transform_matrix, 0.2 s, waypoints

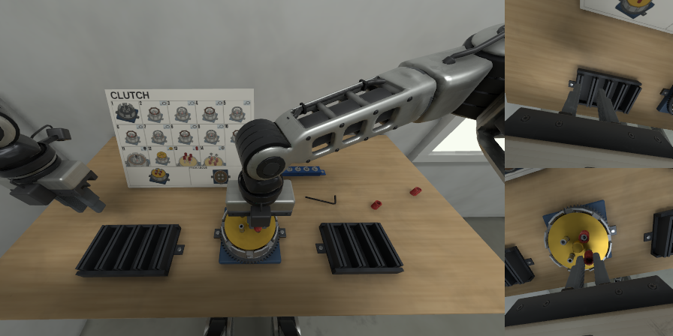R 283 -12 961, 0 0 -100, 1 -100 0, 17. L 310 360 982, 0 0 -100, 0 -100 0, 30. Base. Head 0 47. Camera 119 0 1310, 68 0 -73, 0 -100 0
right matrix: 1.000 0.014 0.004 0.283 0.014 -1.000 0.002 -0.012 0.004 -0.002 -1.000 0.961; gripper: 0.017
left matrix: 1.000 -0.001 -0.003 0.310 -0.001 -1.000 0.002 0.360 -0.003 -0.002 -1.000 0.982; gripper: 0.030
base: 0.000 0.000 0.000
head: 0.002 0.821

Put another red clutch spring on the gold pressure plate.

right matrix: 1.000 0.014 0.005 0.283 0.014 -1.000 0.003 -0.012 0.005 -0.002 -1.000 0.948; gripper: 0.000
left matrix: 1.000 -0.001 -0.004 0.310 -0.001 -1.000 0.002 0.360 -0.004 -0.002 -1.000 0.982
